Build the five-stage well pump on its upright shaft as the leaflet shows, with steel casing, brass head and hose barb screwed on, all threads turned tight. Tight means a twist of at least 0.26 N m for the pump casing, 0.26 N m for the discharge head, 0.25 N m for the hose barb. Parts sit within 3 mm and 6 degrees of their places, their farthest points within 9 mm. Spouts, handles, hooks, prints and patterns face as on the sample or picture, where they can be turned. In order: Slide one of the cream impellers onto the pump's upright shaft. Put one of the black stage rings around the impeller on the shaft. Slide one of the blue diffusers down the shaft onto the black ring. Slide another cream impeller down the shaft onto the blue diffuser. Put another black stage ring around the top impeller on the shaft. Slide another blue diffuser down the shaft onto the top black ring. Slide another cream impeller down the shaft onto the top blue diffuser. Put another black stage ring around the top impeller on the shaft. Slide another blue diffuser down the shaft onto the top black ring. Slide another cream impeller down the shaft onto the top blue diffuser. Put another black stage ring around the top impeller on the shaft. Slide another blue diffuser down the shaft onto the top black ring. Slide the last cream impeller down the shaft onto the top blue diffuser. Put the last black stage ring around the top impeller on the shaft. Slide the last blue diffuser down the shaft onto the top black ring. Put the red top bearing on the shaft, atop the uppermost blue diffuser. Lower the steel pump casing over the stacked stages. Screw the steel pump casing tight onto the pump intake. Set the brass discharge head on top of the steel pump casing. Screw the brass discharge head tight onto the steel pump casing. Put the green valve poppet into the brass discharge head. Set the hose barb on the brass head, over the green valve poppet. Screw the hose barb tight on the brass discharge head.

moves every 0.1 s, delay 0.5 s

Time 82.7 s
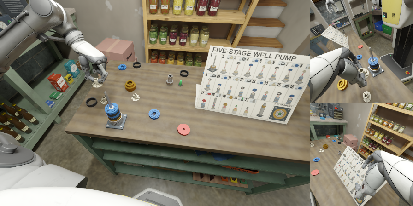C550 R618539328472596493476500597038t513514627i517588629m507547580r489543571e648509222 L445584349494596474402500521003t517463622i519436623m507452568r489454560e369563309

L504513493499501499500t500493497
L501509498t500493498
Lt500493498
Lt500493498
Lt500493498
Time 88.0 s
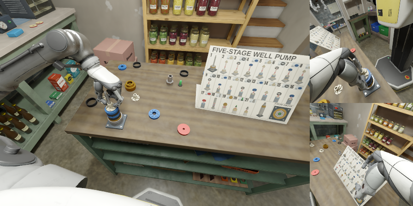C550 R618539328472596493476500597038t513514627i517588629m507547580r489543571e648509222 L458598330493596473403500525014t516471622i518428624m507452573r489456566e368571306

L500459501499499500500t499508500i499492500
L501466513499493500500t498510502i499490502
L502477527500486500500t497511506i499489505
L504493539500484500500t498510507i500491507
L505505547500485500500t498508505
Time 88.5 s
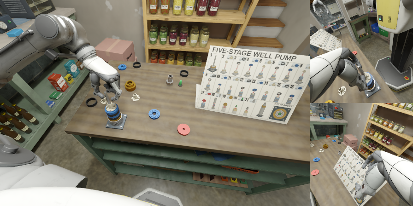C550 R618539328472596493476500597038t513514627i517588629m507547580r489543571e648509222 L458587330493596473403500525015t516471622i518427624m507453579r489457571e369565308

L506514551501486500500t499502502i500498502
L506517551501487500500
L505519550501488500500
L505519549502489500500
L506519549502489500500
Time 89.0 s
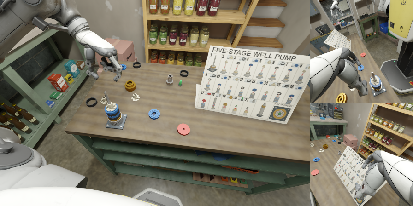C550 R618539328472596493476500597038t513514627i517588629m507547580r489543571e648509222 L459572341497596472400500509037t513486627i516412629m506453580r489457571e371558314

L506519549502488500500
L506520549502488500500
L506520549502489500500
L506520549502489501500
L506520549501488501500
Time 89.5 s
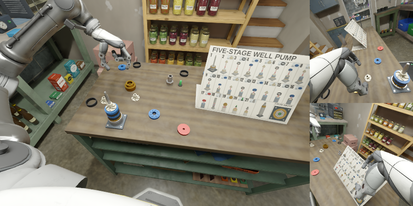C550 R618539328472596493476500597038t513514627i517588629m507547580r489543571e648509221 L463581368504596471401500486040t513488630i516410631m506453580r489457571e380564322

L506519549501488500500
L505520549502489500500
L505521548502489501500
L506522548502488501500
L506525546502487501500
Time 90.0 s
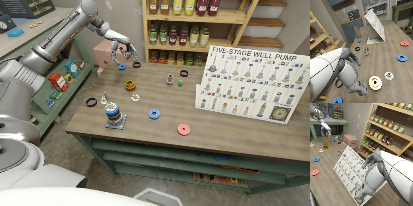C550 R618539328472596493476500597038t513514627i517588629m507547580r489543571e648509221 L466591395510596473406500466040t513488630i516410631m506453580r489457571e393569332

L505528542502486501500
L503530532502487501500
L502529522502489501500
L500524512502492501500
L500518504502494501500
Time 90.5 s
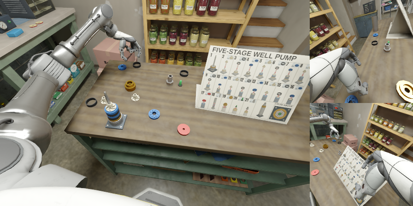C550 R618539328472596493476500597038t513514627i517588629m507547580r489543571e648509221 L470602422516596475415500447040t513488630i516410631m506453580r489457571e412569342

L499511500
hold
hold
hold
L500504498
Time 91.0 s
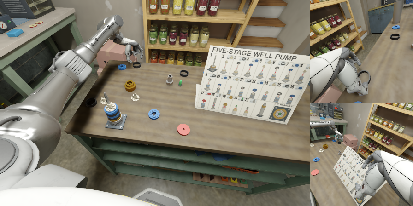C550 R618539328472596493476500597038t513514627i517588629m507547580r489543571e648509221 L471616438520596479428500430040t513488630i516410631m506453580r489457571e427569346

L500509498
L500512498
L500511498t500499498i500502498
L499507498t501496495i500505495
R499499499 L499504498t501496495i500505495
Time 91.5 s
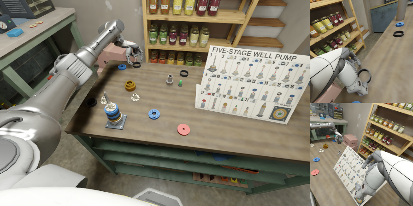C550 R618539328472596493476500597038t513514627i517588629m507547580r489543571e648509221 L471619439520596481430500428040t513488630i516410631m506453580r489457571e427572346

L499502498t501496496i500504495
L500502498t501497497i501504497
L500501498i501505498
L500501497t500499501i500501500
Lt499497504i500504500m500500499r500500499
